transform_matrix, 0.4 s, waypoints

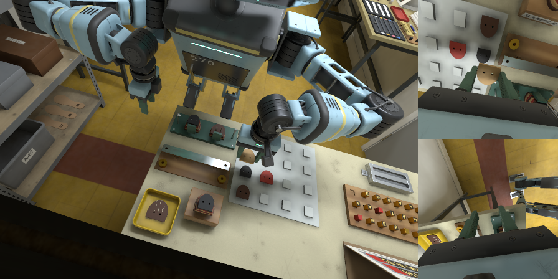R 374 -167 110, 0 0 -100, -100 0 0, 46. L 448 191 94, 0 2 -100, 0 -100 -2, 48. Base. Camera 794 61 650, -55 0 -84, -23 96 15
right matrix: 0.002 -1.000 -0.002 0.374 -1.000 -0.002 -0.003 -0.167 0.003 0.002 -1.000 0.110; gripper: 0.046
left matrix: 1.000 0.002 -0.001 0.448 0.002 -1.000 0.016 0.191 -0.001 -0.016 -1.000 0.094; gripper: 0.048
base: 0.000 0.000 0.000

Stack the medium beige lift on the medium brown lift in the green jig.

left matrix: 1.000 0.002 -0.002 0.356 0.002 -1.000 0.015 0.096 -0.002 -0.015 -1.000 0.093; gripper: 0.040
